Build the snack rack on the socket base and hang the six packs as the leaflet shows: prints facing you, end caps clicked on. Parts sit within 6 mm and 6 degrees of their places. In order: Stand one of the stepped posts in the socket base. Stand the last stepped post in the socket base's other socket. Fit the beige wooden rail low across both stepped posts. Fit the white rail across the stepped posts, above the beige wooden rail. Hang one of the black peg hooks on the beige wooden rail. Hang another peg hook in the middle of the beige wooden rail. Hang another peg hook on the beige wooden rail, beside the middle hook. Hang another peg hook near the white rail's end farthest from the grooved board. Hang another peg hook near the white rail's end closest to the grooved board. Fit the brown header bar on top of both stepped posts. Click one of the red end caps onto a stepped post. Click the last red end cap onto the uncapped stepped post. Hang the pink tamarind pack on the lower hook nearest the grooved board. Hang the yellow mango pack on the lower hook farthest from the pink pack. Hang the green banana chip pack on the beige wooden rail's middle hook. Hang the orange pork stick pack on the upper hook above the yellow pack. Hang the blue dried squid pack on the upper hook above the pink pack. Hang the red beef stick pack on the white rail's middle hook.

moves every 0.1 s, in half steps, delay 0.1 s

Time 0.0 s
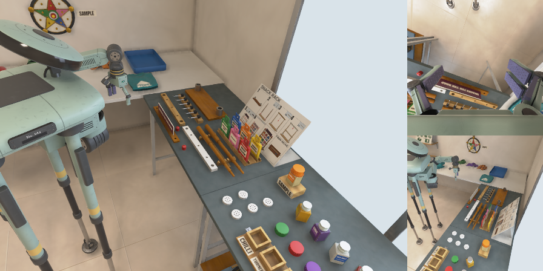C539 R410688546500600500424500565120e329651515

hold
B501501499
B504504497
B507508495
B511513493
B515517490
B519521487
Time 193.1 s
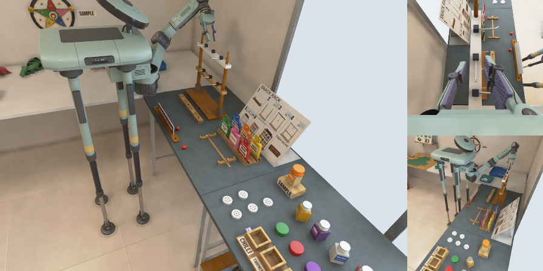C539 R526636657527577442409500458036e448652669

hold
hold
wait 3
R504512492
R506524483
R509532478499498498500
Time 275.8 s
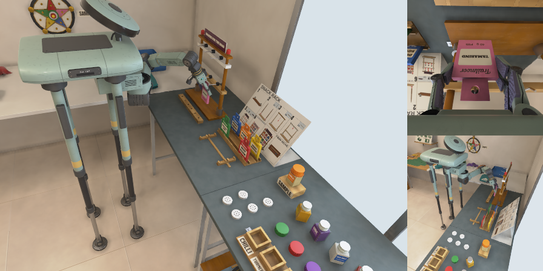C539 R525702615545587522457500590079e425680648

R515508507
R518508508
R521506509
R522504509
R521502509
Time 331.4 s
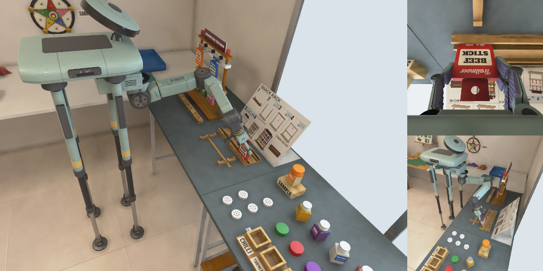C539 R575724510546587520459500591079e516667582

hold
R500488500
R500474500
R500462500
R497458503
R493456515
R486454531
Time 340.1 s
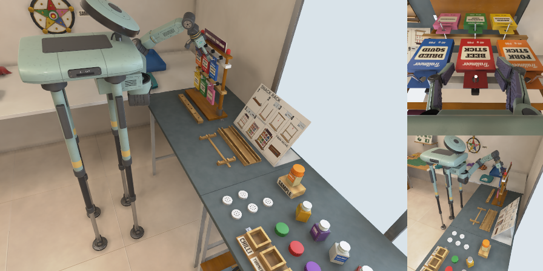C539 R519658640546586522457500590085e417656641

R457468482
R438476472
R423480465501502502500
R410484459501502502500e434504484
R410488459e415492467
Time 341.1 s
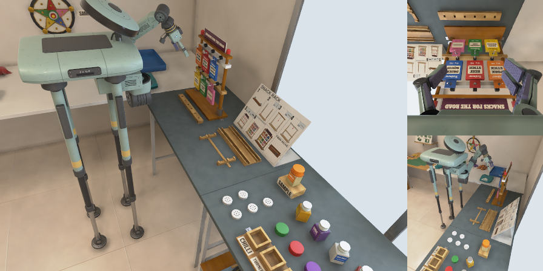C539 R484648624546586522457500591110e392654632

Re491496493
hold
hold
hold
hold
hold
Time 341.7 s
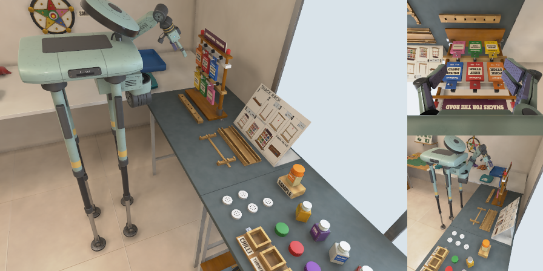C539 R483648623546586521458500591110e389653630

B497501500
B487503500
B473507500
B459510500
B449512499
B443514499
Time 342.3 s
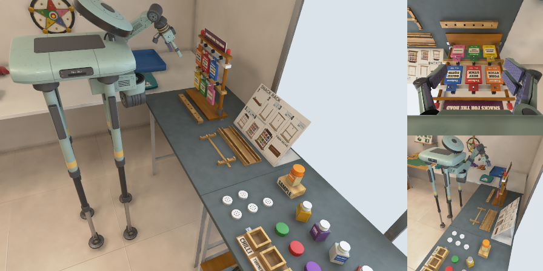C539 R473648621545587521458500591110e379653628

B441515499
B443514500
B448513500
B457511499
B468508499
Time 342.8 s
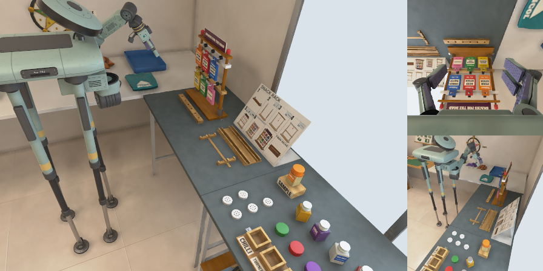C539 R442648615546586521458500591110e349654622

B484504500
hold
hold
hold
hold
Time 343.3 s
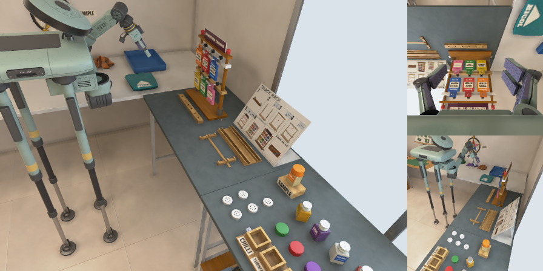C539 R434648613546586521458500591110e340654621

hold
hold
R510506505501498497460
R523516511504496494460
R540530517509494490460
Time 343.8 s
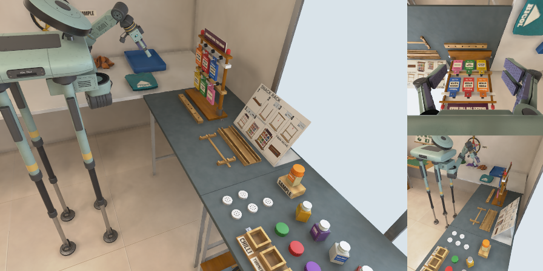C539 R435648614546586521457500591109e340654621

R555540522513492484460
R567550524516492479460
R576560525519490476460
R577566525519490476460
R578568520519492476460
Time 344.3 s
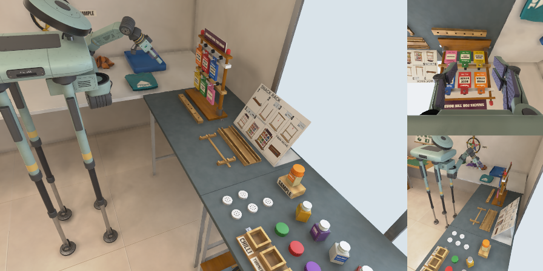C539 R450660619556575535451496587069e343659624

R577568518519496476460
R576568516517500477460
R578570514514502475460
R575570513514504475467
R575570513512506476500
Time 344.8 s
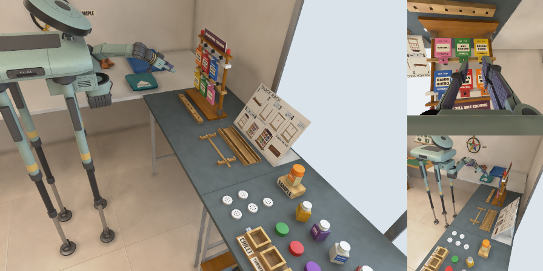C539 R471678624568556547447494584024e349669630

R577568512509508478500
R580566513508510476500
R580564513506512476500
R574556515505510479500
R563546515505510483500
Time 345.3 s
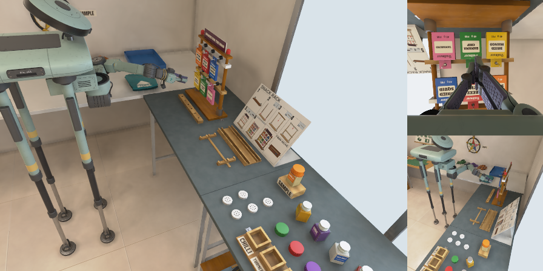C539 R492696628581536545452497588000e360688635

R545530513503508486500
R531516510502506489500
R515506507
R505502502
hold
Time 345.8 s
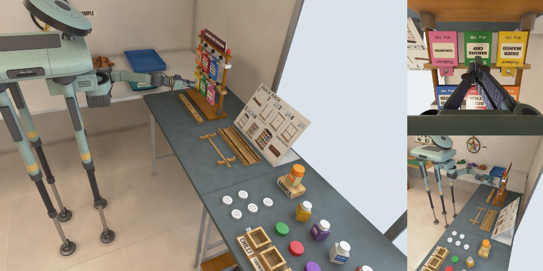C539 R503703630588526541458500591000e365701636

hold
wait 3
R510500505
R521498509
R526498514
R526498514
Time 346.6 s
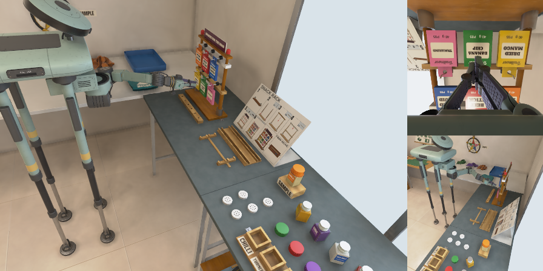C539 R505703631588526541458500591000e367701636

R528500511
R526500514
R526498514e524504502
R524496512
R515494507
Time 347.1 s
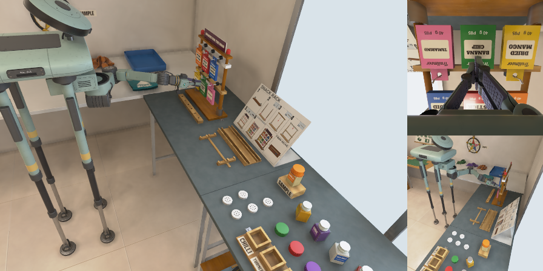C539 R512703635588526541458500591000e373700637

R505490502
R500486500
R500486500
R500488500
R503488501
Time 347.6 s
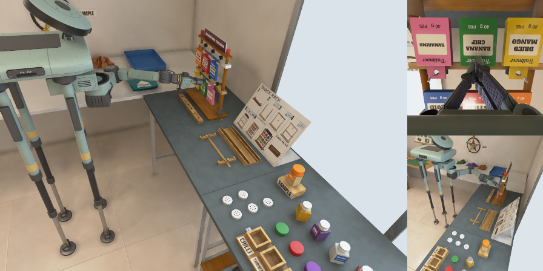C539 R514700636588526541458500591000e375699637

R503490501
R503490501
R503490501
R503488501
R503492501
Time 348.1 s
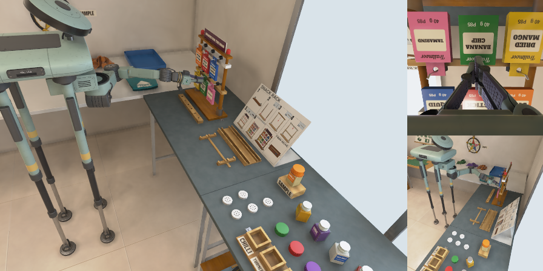C539 R515697636588526541458500591000e376696638

hold
R497502499
R495506498
R495510498
R495510498
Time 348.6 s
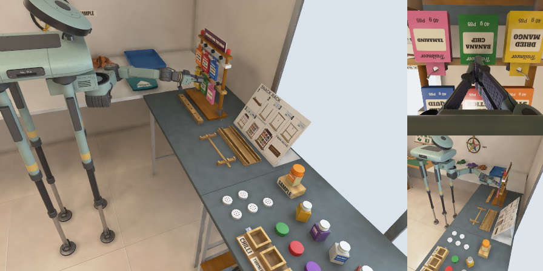C539 R515697636588526541458500591000e376696638

R495510498
R495510498
R497512499
R498514501
R497512499
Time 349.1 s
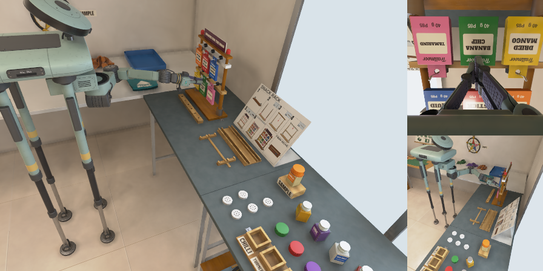C539 R514700636588526541458500591000e375699637

R492510496
R482506492
R474504488
R471502485
R469504486
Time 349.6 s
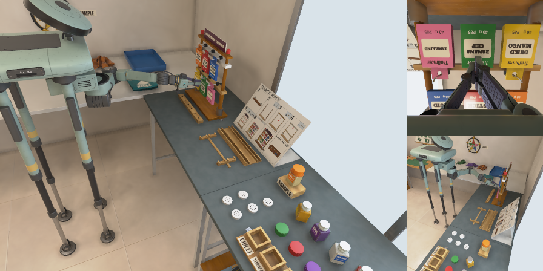C539 R511702634588526541458500591000e372701637

R469504486
R474502488
R484500491
hold
hold
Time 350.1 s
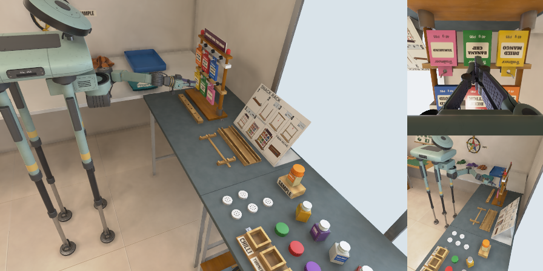C539 R503703631588526541458500591000e366702636

hold
hold
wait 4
R510500505
R521500509
R526500514
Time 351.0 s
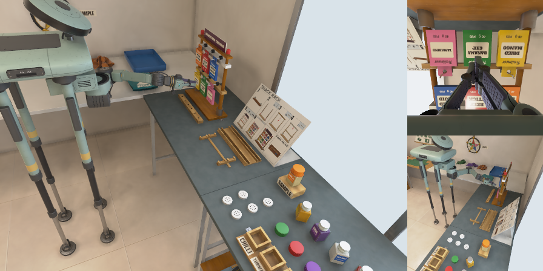C539 R505703632588526541458500591000e366701636

R526500514
R528498511
R528498511
R526498512499500503500
R521498511
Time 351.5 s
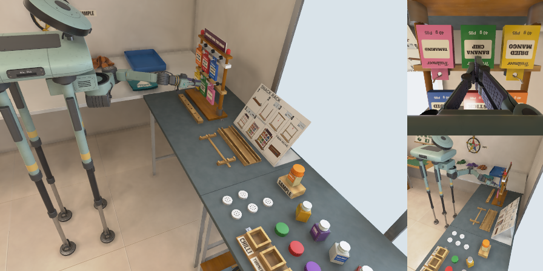C539 R512702635588526541458500591000e373700637

R511492507
R503488503
R500486500
R500488500
R502488499
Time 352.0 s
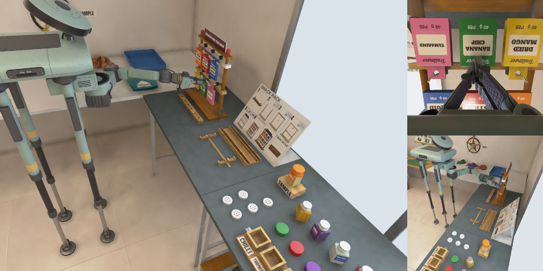C539 R514700636587527541458500591000e375697637

R503488501
R503490501
R503490501
R504488500
R503488501
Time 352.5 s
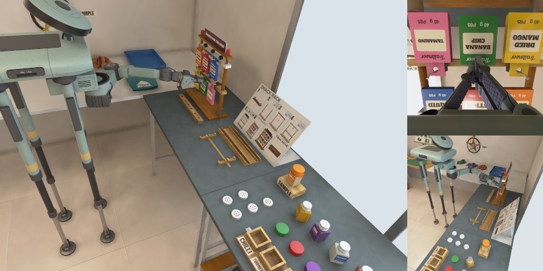C539 R515697636587527541458500591000e376695638

hold
R501496502
hold
hold
hold
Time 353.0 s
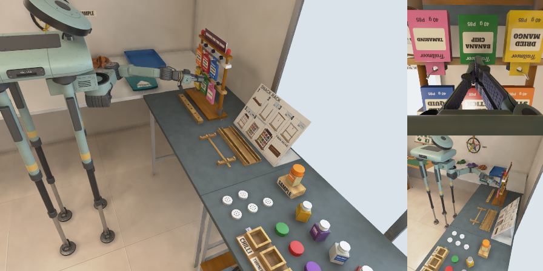C539 R516696637587527540458500591000e377694638

hold
R497502499
R497506499
R496508500
R495508498
R497506497
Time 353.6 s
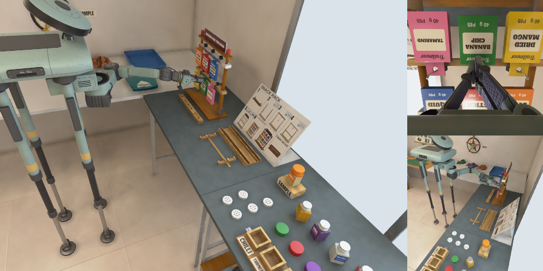C539 R515697637587527541458500591000e376695638

R497506497
R497506497
R497506497
R497508499
R498508501
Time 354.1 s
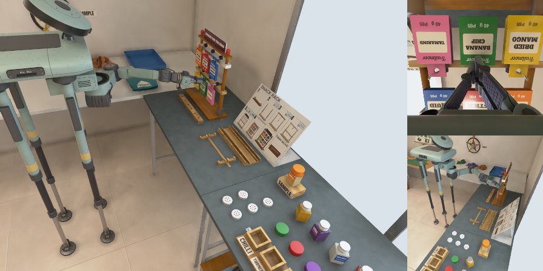C539 R514699636587527541458500591000e375696638

R498510501
R497510499
R497510499
R493508498
R483506494
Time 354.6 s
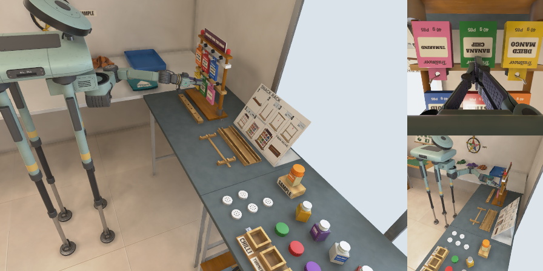C539 R514701636587527541458500591000e375698637

R474504488
R471502485
R469502486
R469502486
R474502486
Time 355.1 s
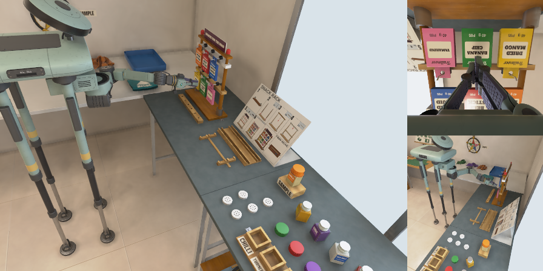C539 R506702632587527541458500591000e369700636

R484502491
hold
hold
hold
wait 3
R500488500
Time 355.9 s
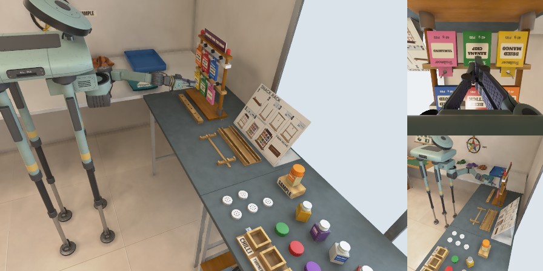C539 R503703631587527541458500591000e366700636

R497472499
R495452498
R493434498e501460504
R492416496e499446503
R492404495499500498500e496432501
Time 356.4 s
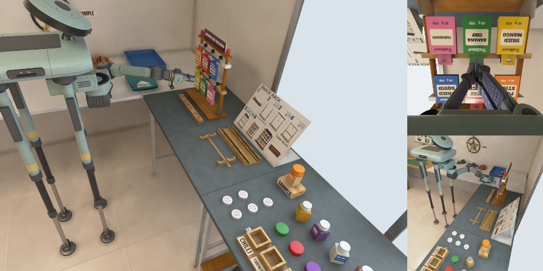C539 R502691631587527541458500591000e366693637

R490400495e493426498
R492404496e500434496
R497408499
R504426500
R510452505501500497500
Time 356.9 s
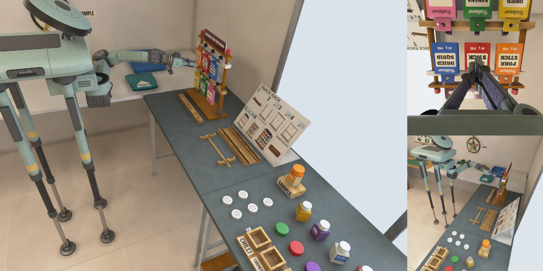C539 R501666630587527541458501591000e365676636

R513470506
hold
R503496501
hold
hold
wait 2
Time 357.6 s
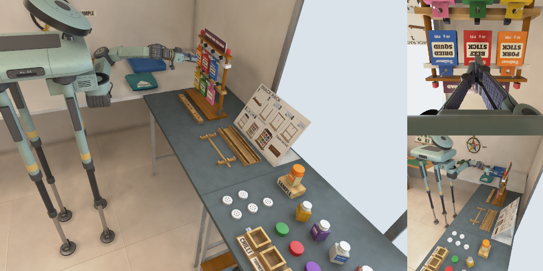C539 R503661631588526541458501591000e368671636

hold
R512500504
R523500511
R528500513
R528500513
R530500512503498501500
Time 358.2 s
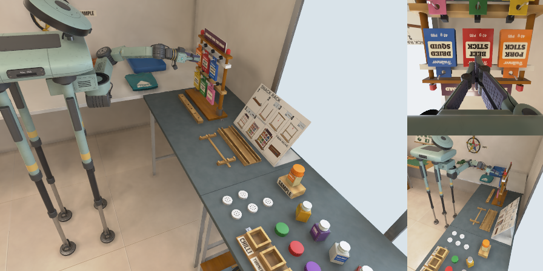C539 R507661633588526541458501591000e371671636

R531500514
R528500511500500500500
R521498511
R513492506
R505488502
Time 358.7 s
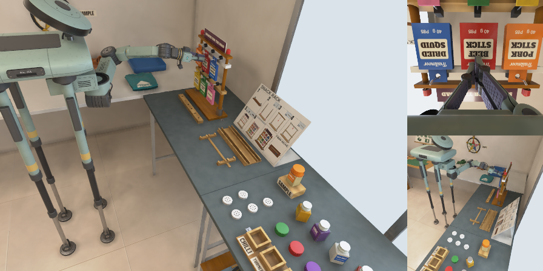C539 R514660636587526541457500590000e377670636

R500484500
R500484500
R500486500
R503488501
R503490501
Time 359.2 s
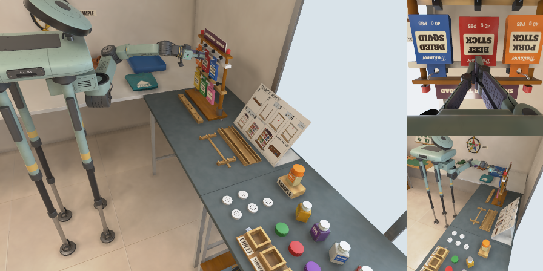C539 R515657636587526541457500590000e378667636

R503490501
R503488501
R503488501
R503492501
hold
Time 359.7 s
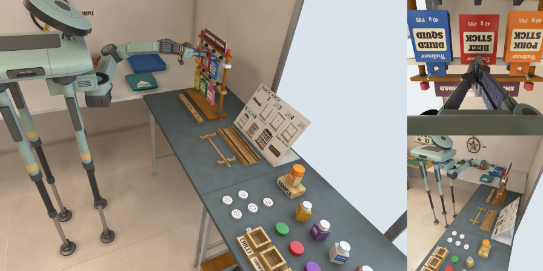C539 R515654636587526541457500590000e379666636

hold
hold
hold
hold
R500498500
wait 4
R497500499
R497502499
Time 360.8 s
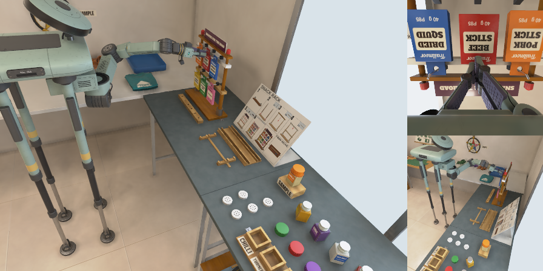C539 R516654636587526541457500590000e379665635

R497504499
R497506499
R497506499
R497506499
R497508499
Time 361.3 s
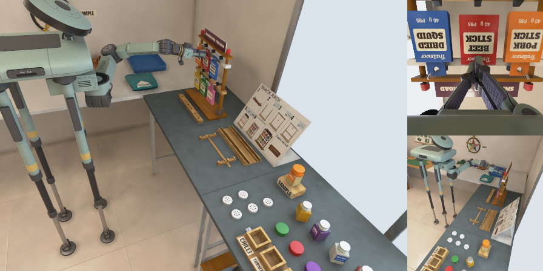C539 R515655636587526541457500590000e379666636

R497508499
R497508499
R500510500
R500512500
R499512498
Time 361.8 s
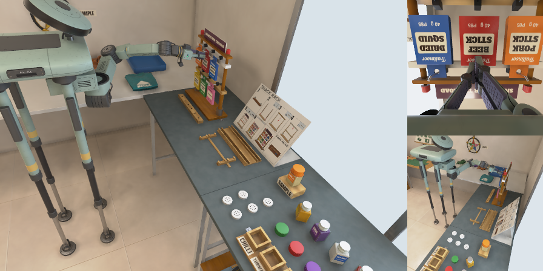C539 R514657636587526541457500590000e378667636

R495512498
R490510497
R480506492
R472502487
R468500484
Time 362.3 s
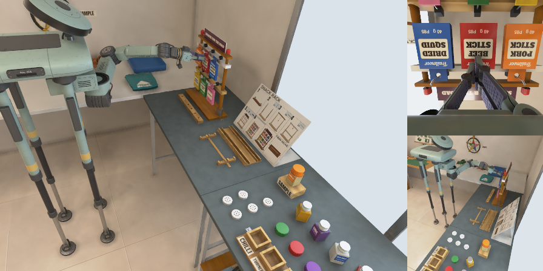C539 R512660635587526541457500590000e376669636

R468502484
R469504486
R474502488e480508499
R485502493
hold
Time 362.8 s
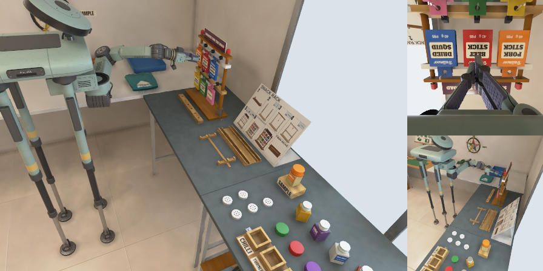C539 R505660631587526541457500590000e369670636

R500500500
hold
hold
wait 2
R490496495500500500540
R475490490500500500540
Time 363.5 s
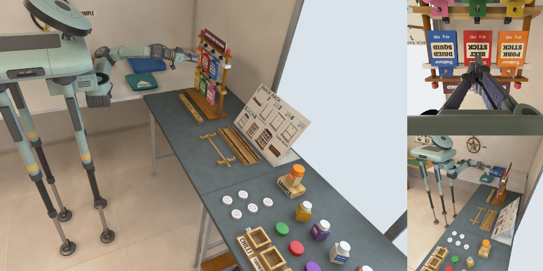C539 R503660631587526541457500590000e369670636

R457482482500500500540
R442474475500500500540
R427470470500500500540
R414466464500500500540
R410464459501500502540
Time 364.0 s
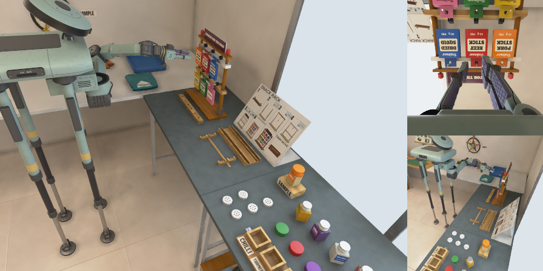C539 R489654625587525541457500590033e358668633

R412466458501500502540
R423472460500500500540e442504477
R434478467498500501540
R450484474498502501540
R468490482500502500537
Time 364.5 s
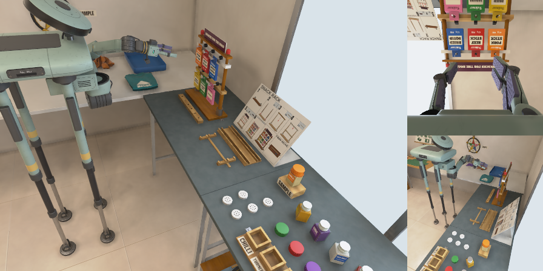C539 R469647615587526542457500590073e341667626

R484494491
hold
hold
hold
hold
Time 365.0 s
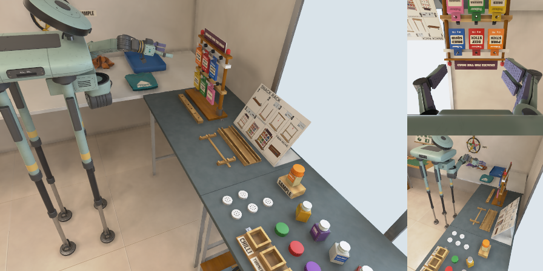C539 R465646613588526541458500591110e337668624

hold
hold
hold
hold
hold
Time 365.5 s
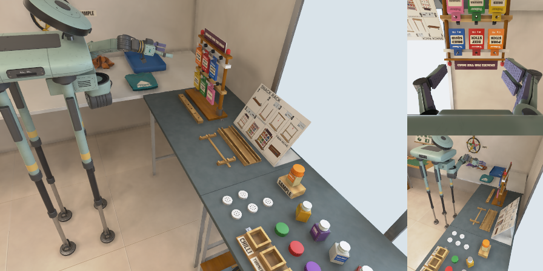C539 R465646613588526541458500591110e337668624

hold
hold
hold
hold
hold
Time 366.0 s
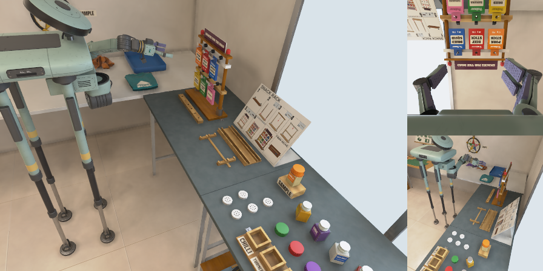C539 R465646613588526541458500591110e337668624

done
